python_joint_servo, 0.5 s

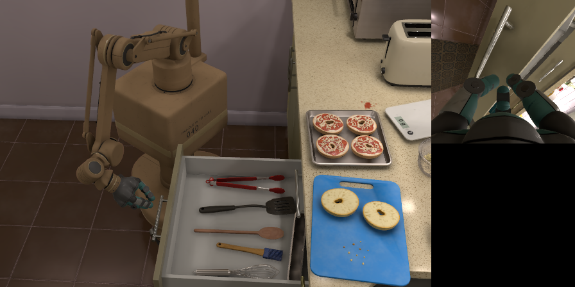R joints 75 65 153 49 105 -103, 321 -461 728, 63 45 -64, 52 37 77, 13, tips 0 -18 120, 15 9 123, -13 7 122. Torso joints 16. Camera 1292 -1218 2094, -48 56 -68, 77 63 -3
arm.servo_j([1.300, 1.128, 2.679, 0.850, 1.836, -1.794])
arm.gripper.move(0.013)
arm.move_thumb(0.000, -0.018, 0.120)
arm.move_index(0.015, 0.009, 0.123)
arm.move_middle(-0.013, 0.007, 0.122)
torso.move(0.016)

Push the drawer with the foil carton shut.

arm.servo_j([1.264, 1.232, 2.748, 0.851, 1.810, -1.772])
arm.move_index(0.015, 0.008, 0.122)
arm.move_middle(-0.014, 0.008, 0.123)
